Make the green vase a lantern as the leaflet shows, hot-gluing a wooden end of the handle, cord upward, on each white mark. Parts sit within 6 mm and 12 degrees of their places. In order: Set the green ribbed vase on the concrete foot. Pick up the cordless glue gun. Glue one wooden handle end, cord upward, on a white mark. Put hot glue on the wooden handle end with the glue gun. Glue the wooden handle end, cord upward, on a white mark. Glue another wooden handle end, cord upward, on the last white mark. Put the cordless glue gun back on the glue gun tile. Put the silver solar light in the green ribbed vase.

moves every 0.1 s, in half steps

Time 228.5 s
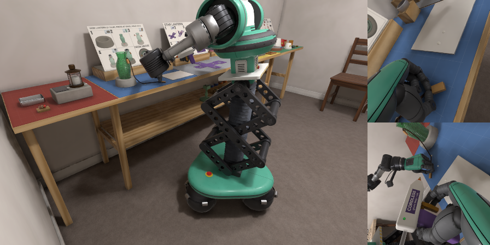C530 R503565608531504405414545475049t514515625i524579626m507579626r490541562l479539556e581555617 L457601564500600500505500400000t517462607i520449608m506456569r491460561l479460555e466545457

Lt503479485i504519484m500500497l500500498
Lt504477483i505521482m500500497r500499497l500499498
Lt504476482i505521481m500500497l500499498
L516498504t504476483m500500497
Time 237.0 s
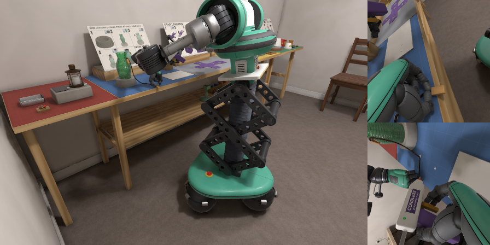C530 R479564591519491402443580481049t515515624i524579626m507579626r490541562l479539556e566555615 L454600545500600501436501423000t514461608i519450608m506455563r490457556l477458551e464540451

R441496455500510465500
R439504451500510465500
R438510450500508467500e440486482
R436520448500508470500e437486476
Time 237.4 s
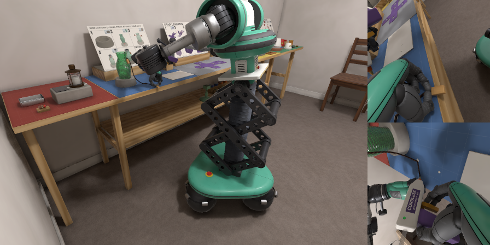C530 R465565582511486401463592483048t515516624i524579626m507579626r490541562l479539556e554553611 L454600545500600501436501423000t514461608i519450608m506455563r490457556l477458551e464540451

R438526452501506473500e437486471
R443530455499506477500
R449526461501506482500
R465518470501504487500
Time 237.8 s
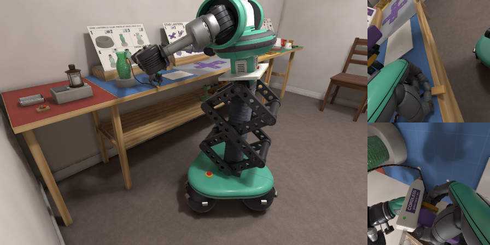C530 R453572573505485401478596484048t515516624i524579626m507579626r490541562l479539556e541550605 L454601545500600501436501423000t514461608i519450608m506455563r490457556l477458551e464540451

R478510479503502491500
R485508486501502493500
R487506488
R491504492500502497500
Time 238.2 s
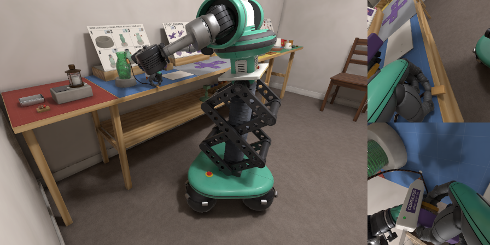C530 R449574570503485401482597484048t515516624i524579626m507579626r490541562l479539556e536548602 L454600545500600501436501423000t514461608i519450608m506455563r490457556l477458551e464540451

R498498496
hold
hold
hold
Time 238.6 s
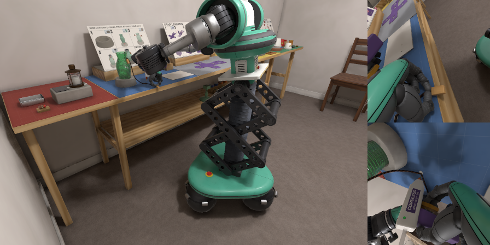C530 R449574570503485401482597485048t515516624i524579626m507579626r490541562l479539556e536548601 L454600545500600501436501423000t514461608i519450608m506455563r490457556l477458551e464540451

hold
hold
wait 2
R498502496
R496506493
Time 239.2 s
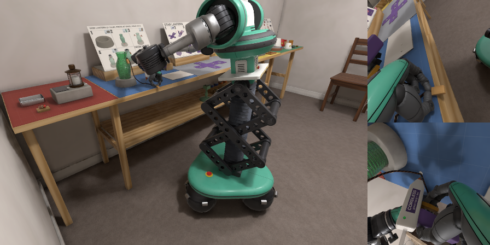C530 R449574570502485401482597484048t515516624i524579626m507579626r490541562l479539556e536548601 L454600545500600501436501423000t514461608i519450608m506455563r490457556l477458551e464540451

R494508492
R494508492
R497508494
R500506497
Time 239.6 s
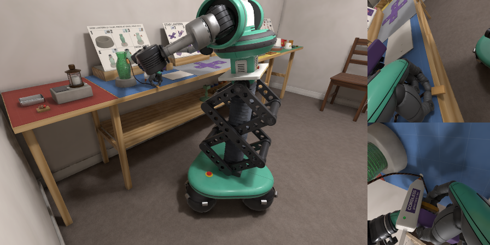C530 R447577569503485401482597484048t515516624i524579626m507579626r490541562l479539556e534548599 L454600545500600501436501423000t514461608i519450608m506455563r490457556l477458551e464540451

R501504499
R500502497
hold
hold
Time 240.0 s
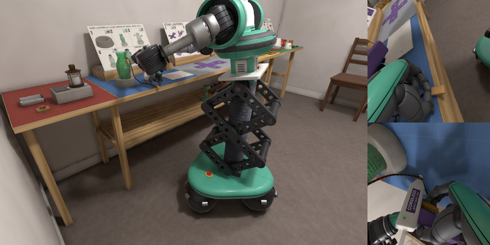C530 R447577569503485401482597485048t515516624i524579626m507579626r490541562l479539556e533547599 L454600545500600501436501423000t514461608i519450608m506455563r490457556l477458551e464540451

hold
R503500497
hold
R501502499
R501500499
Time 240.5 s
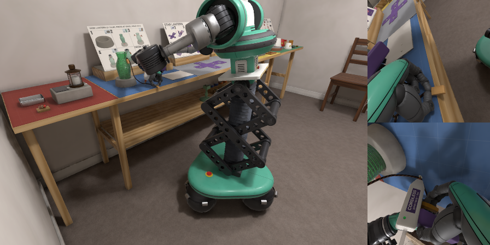C530 R447578569502485401482597484048t515516624i524579626m507579626r490541562l479539556e533548599 L454600545500600501436501423000t514461608i519450608m506455563r490457556l477458551e464540451

hold
hold
R501498499
hold
hold
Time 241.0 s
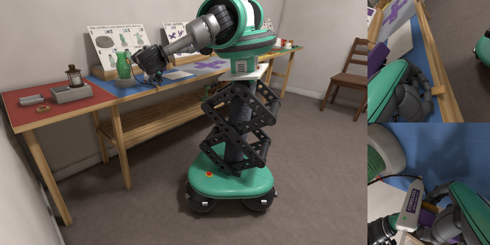C530 R447578568502485401482597484048t515516624i524579626m507579626r490541562l479539556e533548598 L454600545500600501436501423000t514461608i519450608m506455563r490457556l477458551e464540451

hold
hold
hold
hold
hold
hold
hold
hold
hold
hold
hold
hold
hold
hold
hold
hold
hold
hold
hold
hold
hold
hold
hold
hold
hold
hold
hold
hold
hold
hold
hold
hold
hold
hold
hold
hold
hold
hold
hold
hold
hold
hold
hold
hold
hold
hold
hold
hold
hold
hold
hold
hold
hold
hold
hold
hold
hold
hold
hold
hold
R503498497
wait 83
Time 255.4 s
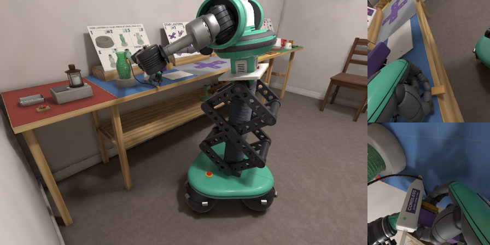C530 R447578568502485401482597484048t515516624i524579626m507580626r490541562l479539556e533548598 L454600545500600501436501423000t514461608i519450608m506455563r490457556l477458551e464540451

L511500494
L513500493
L515500490
L518500490
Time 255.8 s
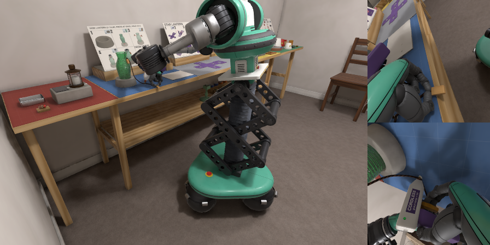C530 R447578568502485401482597484049t515516624i524579626m507580626r490541562l479539556e533548598 L454600544500600501436501423000t514461608i519450608m506455563r490457556l477458551e464540450

hold
L517502491t507474480
hold
hold
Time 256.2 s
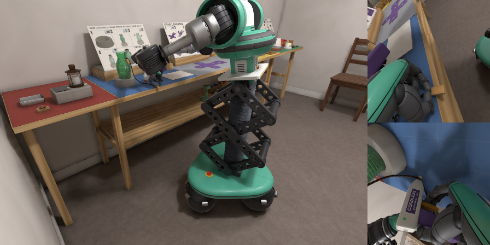C530 R447579568502485401482597484049t515516624i524579626m507580626r490541562l479539556e533548599 L454600544500600501436501423000t514461608i519450608m506455563r490457556l477458551e464540450

R504490498 L514500494
R507480501 L510500495
R513466504 L508500497
R519456509500500503500 L506500497
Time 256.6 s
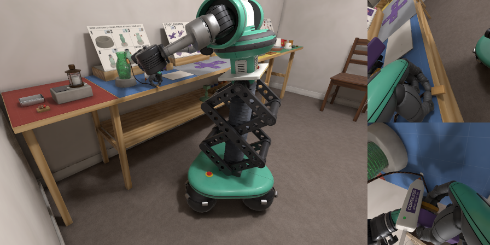C530 R448574569502485401482597485048t515516624i524579626m507579626r490541562l479539556e535548600 L454601545500600501436501423000t514461608i519450608m506455563r490457556l477458551e464540450

R538452524500498511500 L504500498
R556454539499496518500 L503500500
R567458549499494524500 L503500500
R571462550499492527500e568508542
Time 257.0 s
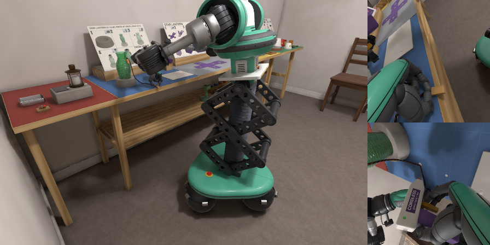C530 R460565577507486401470594485048t515516624i524579626m507579626r490541562l479539556e546552607 L454601545500600501436501423000t514461608i519450608m506455563r490457556l477458551e464540451

R571468550500492530500
R572478552500492533500
R571490550500492535500
R568498550498490537500
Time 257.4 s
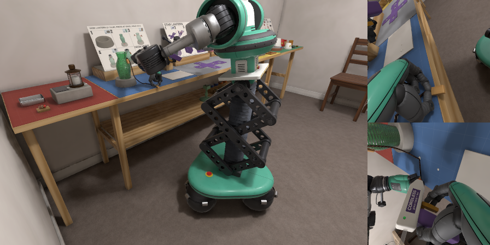C530 R475562588515489402449584483048t515516624i524579626m507579626r490541562l479539556e561553614 L454601545500600501436501423000t514461608i519450608m506455563r490457556l477458551e464540451

R567504549500490538500
R568504547500490538500
R568504547500490538500
R568504547500490538500
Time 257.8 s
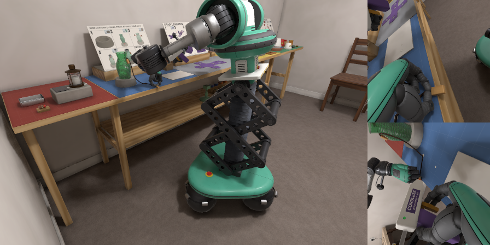C530 R489564598524495403429568480048t515516624i524579626m507579626r490541562l479539556e572555616 L454601545500600501436501423000t514461608i519450608m506455563r490457556l477458551e464540451

R567504546501490540500
R565504545500492538500
R556502539500492533500
R545502531499494527500
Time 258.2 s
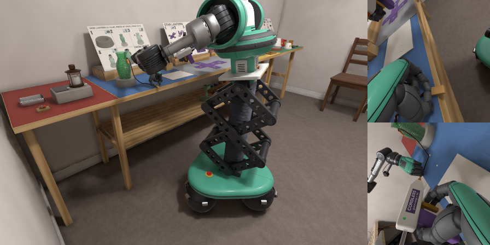C530 R502565607529503404416548476048t515516624i524579626m507579626r490541562l479539556e581555617 L454601545500600501436501423000t514461608i519450608m506455563r490457556l477458551e464540451

R525500518499496516500
hold
R501498499
hold
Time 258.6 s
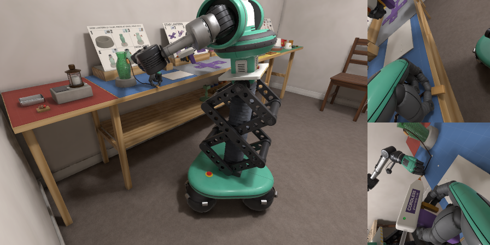C530 R504565608530504405414544475049t515515624i524579626m507579626r490541562l479539556e582555617 L454601545500600501436501423000t514461608i519450608m506455563r490457556l477458551e464540451

L504500501499498501500
L509500508500486500500
L515500519500474500500
L516500526500466500500
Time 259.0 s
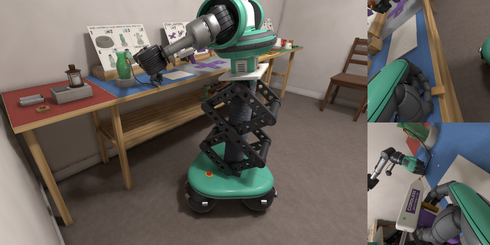C530 R504565608530504405414544475049t515515624i524579626m507579626r490541562l479539556e582555617 L455601548500600500446500416000t514461608i519451608m506455563r490457556l477458551e465541450

L516500529500464500500
L515500531500462500500
L512500531501462501500
L511500532501462501500
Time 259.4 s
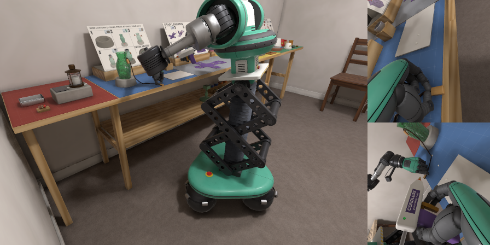C530 R504565608530504405414544475049t515515624i524579626m507579626r490541562l479539556e582555617 L457601554500600500470500405000t514461608i519450608m506455563r490457556l477458551e465541450

L508500532501460501500
L504500534500460500500e498500514
L501500534500462500500
L500498535503462500500
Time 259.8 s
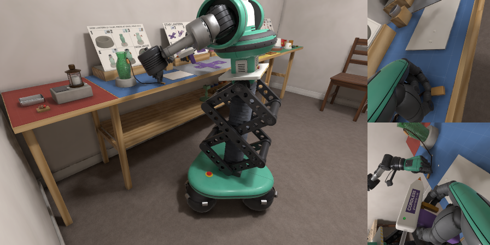C530 R504565608530504405414544475049t515515624i524579626m507579626r490541562l479539556e582555617 L458601561500600500497500400000t514461608i519450608m506455563r490457556l477458551e465542453

L498500534501462501500
L494500533501462501500
L492500531501462501500
L491500530501462501500
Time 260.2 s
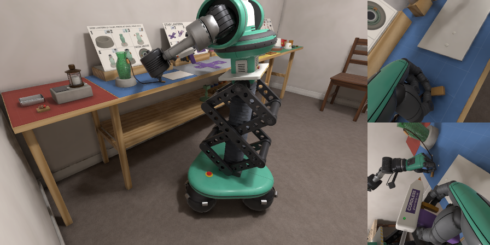C530 R504565608530504405414544475049t515515624i524579626m507579626r490541562l479539556e582555617 L457601567500600501525500403000t513461608i519450608m506455563r490457556l477458551e466545458

L487500529500462500500
L485500527500464500500
L487500523499470501500
L492500514499482501500
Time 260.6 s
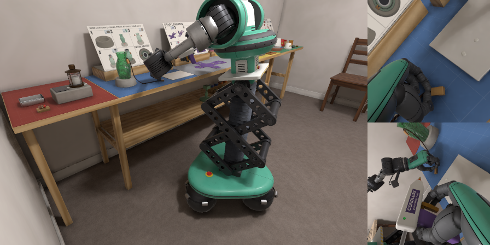C530 R504565608530504405414544475049t515515624i524579626m507579626r490541562l479539556e582555617 L454601573500600500546500411000t513461608i519450608m506455563r490457556l477458551e468548465

hold
L500500500501498501500t508476482i505521481
Lt508478484i505519483m500500499
Lt507482488i504516487r500500499l501500499
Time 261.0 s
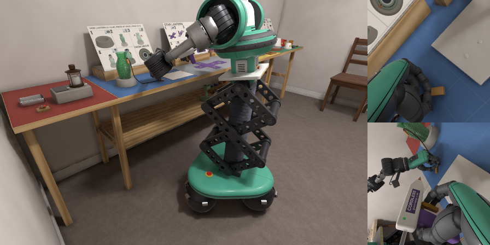C530 R504565608530504405414544475049t515515624i524579626m507579626r490541562l479539556e582555617 L454601573500600501548501412000t513461608i519450608m506455562r490457556l477458551e468549466

L500498500501500499500t506486491i503512491m500499499
L496490502505496491500
L492480503512492481500
L489474503518488475500m500500501l500500501e495494485
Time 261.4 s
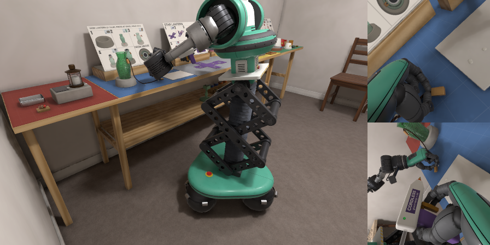C530 R504565608530504405414544475049t515515624i524579626m507579626r490541562l479539556e582555617 L453598574508599506551501414000t513462607i519450609m506454562r490457555l478458550e468548465

L489472503520488472500r500500501
L486470503520488472500m500501501
L483472501522486474500
L483474498522486474500
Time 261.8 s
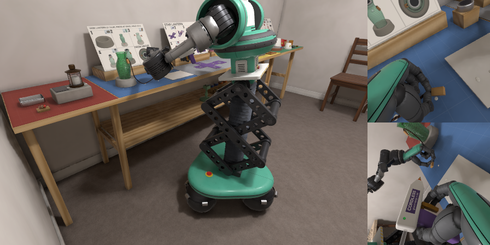C530 R504565608530504405414544475049t515515624i524579626m507579626r490541562l479539556e582555617 L451592575526594522560503420000t513462607i519450609m507455563r490457556l478458551e468548461

L484474496525486474500
L483474495525488474500
L481476493523488475500
L480476492525486477500
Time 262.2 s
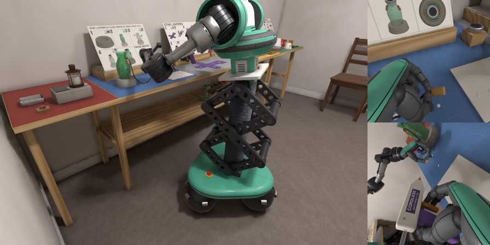C530 R504565608530504405414544475049t515515624i524579626m507579626r490541562l479539556e582555617 L448587575539583540567504426000t513462607i519450609m507455563r490457556l478458551e469550456

L480476492526486478500
L481480488526486478500
L480480486528488477500t506486492
L481482485528488477500
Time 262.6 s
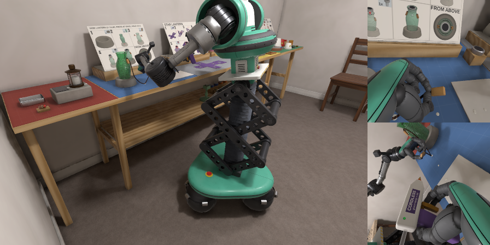C530 R504565608530504405414544475049t515515624i524579626m507579626r490541562l479539556e582555617 L444582573547566559575505434000t513462607i519450609m507455563r490457556l478458551e472553451

L480484484528486479500
L483486484526488481500
L485488483524490484500
L491492489515492490500
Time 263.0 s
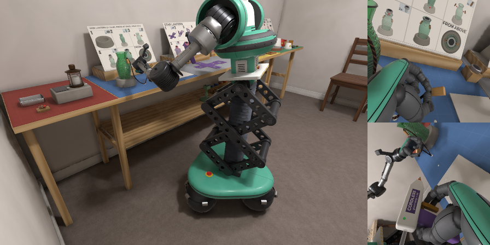C530 R504565608530504405414544475049t515515624i524579626m507579626r490541562l479539556e582555617 L440578570549548573581506442000t513462607i519450609m507455563r490457556l478458551e476556447

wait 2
L501500501
hold
L501496501
L501492501
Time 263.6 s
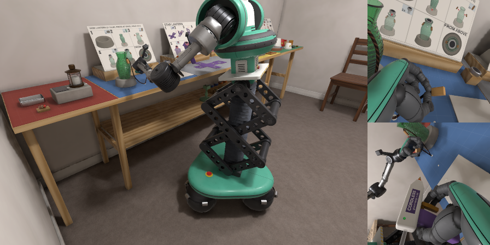C530 R504565608530504405414544475049t515515624i524579626m507579626r490541562l479539556e582555617 L440578570549547574582506442000t513462607i519450609m507455563r490457556l478458551e477557446

L503490503
L504488504t506483490i503515488
Lt507481488i504517486
Lt507479486i505519484
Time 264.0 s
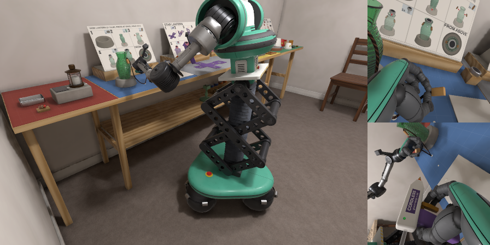C530 R504565608530504405414544475049t515515624i524579626m507579626r490541562l479539556e582555617 L440578570549547573582505442000t513462607i519450609m507455563r490457556l478458551e477557446

Lt508477484i505520482
Lt508475482i506522480
Lt508474481i506523479
L503486506
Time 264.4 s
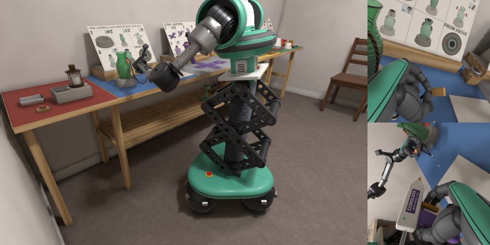C530 R504565608530504405414544475049t515515624i524579626m507579626r490541562l479539556e582555617 L440578570549547573582505442000t513461607i519450609m507455563r490457556l478458551e477557446

L504484507
L504482507
hold
R503498500 Li506523478
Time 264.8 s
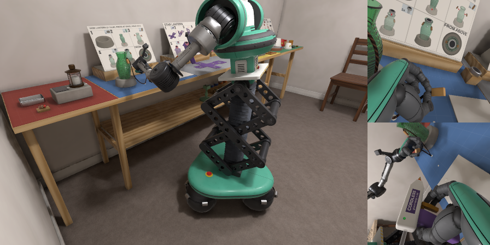C530 R503565608530504405414544475049t515515624i524579626m507579626r490541562l479539556e582555617 L440578570549548573582505442000t513461608i519450609m507455563r490457556l478458551e476556446

hold
hold
L504480507
L506478508
hold
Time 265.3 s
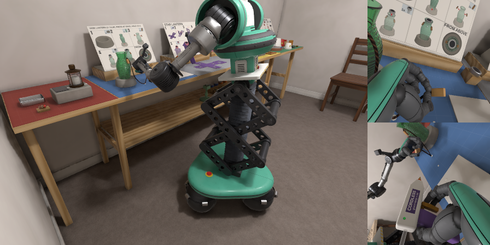C530 R503565608530504405414544475049t515515624i524579626m507579626r490541562l479539556e582555617 L440578571549548573582505442000t513461608i519450609m507455563r490457556l478458551e476556446

L506478508t509474480
hold
hold
L506476508
L507474510
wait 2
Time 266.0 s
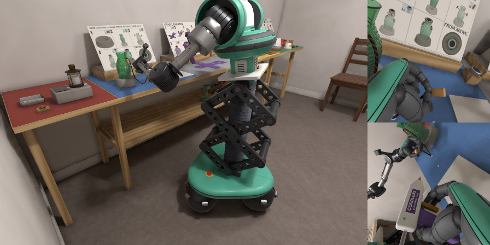C530 R503565608530504405414544475049t515515624i524579626m507579626r490541562l479539556e582555617 L440578571549548573582505442000t513461608i519450609m507455563r490457556l478458551e476556446

hold
L504480507
L503486503
L501492501e497496500
L500498500e497496500
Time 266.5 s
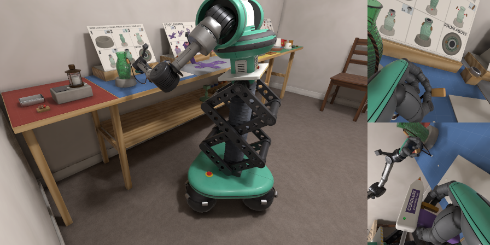C530 R504565608530504405414544475049t515515624i524579626m507579626r490541562l479539556e582555617 L440578570549547573582505442000t513461608i519450609m507455563r490457556l478458551e476556446

L499500499
L501502499499502501500
L506504505490504507500
L513508512482508513500
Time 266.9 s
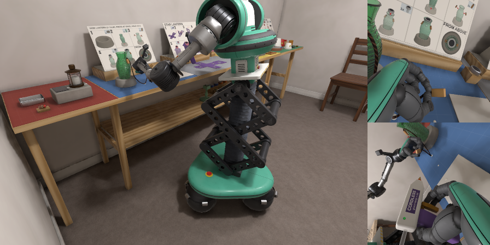C530 R504565608530504405414544475049t515515624i524579626m507579626r490541562l479539556e582555617 L441579571549550572581506441000t513461608i519450609m507455563r490457556l478458551e476556447

L517512516475512518500
L520514516472514521500
L522516515471514522500
L520516514472514523500
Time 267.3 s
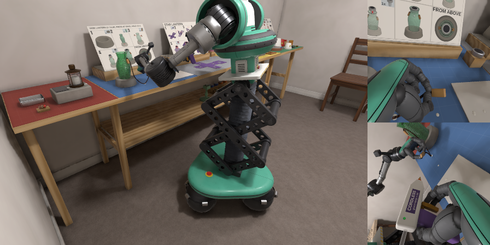C530 R504565608530504405414544475049t515515624i524579626m507579626r490541562l479539556e582555617 L444583573546568556574505433000t513461608i519450609m507455563r490457556l478458551e472552451

L522518512472514523500
L522520509472512523500
L522522509474512525500
L520522508475514526500
